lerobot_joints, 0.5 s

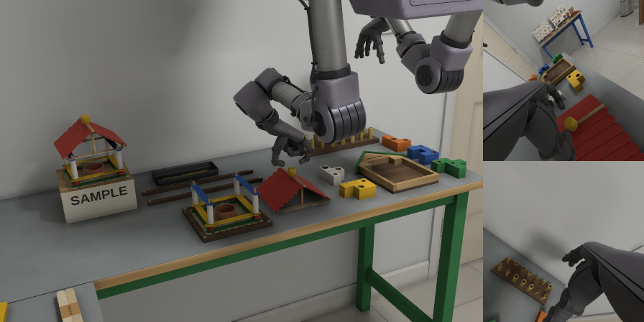R joints 14 -3 117 -3 -94 -1, 511 -259 317, 0 0 -100, 100 0 0, 96, tips 15 -12 123, 26 105 124, 5 106 125, -16 106 122, -40 102 103. L joints -8 -8 106 30 -99 -89, 314 129 97, 0 0 -100, 4 100 0, 23, tips 15 -20 109, 23 -73 110, 5 -43 74, -11 -40 66, -27 -37 59. Torso joints 638. Base. Camera -826 727 628, 86 -34 -37, -39 -92 -5
{"right_j1.pos": 14.3, "right_j2.pos": -2.9, "right_j3.pos": 116.5, "right_j4.pos": -2.6, "right_j5.pos": -93.7, "right_j6.pos": -1.3, "right_grip.pos": 100, "right_thumb_x.pos": 15.0, "right_thumb_y.pos": -12.0, "right_thumb_z.pos": 123.1, "right_index_x.pos": 25.9, "right_index_y.pos": 105.4, "right_index_z.pos": 124.4, "right_middle_x.pos": 5.0, "right_middle_y.pos": 106.3, "right_middle_z.pos": 125.3, "right_ring_x.pos": -16.1, "right_ring_y.pos": 106.2, "right_ring_z.pos": 121.7, "right_little_x.pos": -39.7, "right_little_y.pos": 102.0, "right_little_z.pos": 103.2, "left_j1.pos": -8.4, "left_j2.pos": -7.7, "left_j3.pos": 106.1, "left_j4.pos": 29.9, "left_j5.pos": -98.7, "left_j6.pos": -89.0, "left_grip.pos": 24, "left_thumb_x.pos": 15.1, "left_thumb_y.pos": -19.8, "left_thumb_z.pos": 108.6, "left_index_x.pos": 23.2, "left_index_y.pos": -72.6, "left_index_z.pos": 109.9, "left_middle_x.pos": 5.0, "left_middle_y.pos": -43.5, "left_middle_z.pos": 74.1, "left_ring_x.pos": -11.3, "left_ring_y.pos": -40.0, "left_ring_z.pos": 66.0, "left_little_x.pos": -27.0, "left_little_y.pos": -37.3, "left_little_z.pos": 59.1, "t1.pos": 637.6, "forward.pos": 0.0, "left.pos": 0.0, "turn_left.pos": 0.0}

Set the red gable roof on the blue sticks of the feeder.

{"right_j1.pos": 14.3, "right_j2.pos": -2.9, "right_j3.pos": 116.5, "right_j4.pos": -2.7, "right_j5.pos": -93.7, "right_j6.pos": -1.3, "right_grip.pos": 100, "right_thumb_x.pos": 15.0, "right_thumb_y.pos": -12.0, "right_thumb_z.pos": 123.1, "right_index_x.pos": 25.9, "right_index_y.pos": 105.4, "right_index_z.pos": 124.4, "right_middle_x.pos": 5.0, "right_middle_y.pos": 106.3, "right_middle_z.pos": 125.3, "right_ring_x.pos": -16.1, "right_ring_y.pos": 106.2, "right_ring_z.pos": 121.8, "right_little_x.pos": -39.7, "right_little_y.pos": 102.0, "right_little_z.pos": 103.2, "left_j1.pos": -8.2, "left_j2.pos": -7.8, "left_j3.pos": 101.8, "left_j4.pos": 28.8, "left_j5.pos": -94.8, "left_j6.pos": -90.7, "left_grip.pos": 15, "left_thumb_x.pos": 15.2, "left_thumb_y.pos": -25.8, "left_thumb_z.pos": 108.6, "left_index_x.pos": 22.5, "left_index_y.pos": -65.5, "left_index_z.pos": 109.9, "left_middle_x.pos": 5.0, "left_middle_y.pos": -43.5, "left_middle_z.pos": 74.2, "left_ring_x.pos": -11.5, "left_ring_y.pos": -39.9, "left_ring_z.pos": 65.5, "left_little_x.pos": -27.3, "left_little_y.pos": -37.2, "left_little_z.pos": 59.2, "t1.pos": 637.6, "forward.pos": 0.0, "left.pos": 0.1, "turn_left.pos": 0.0}
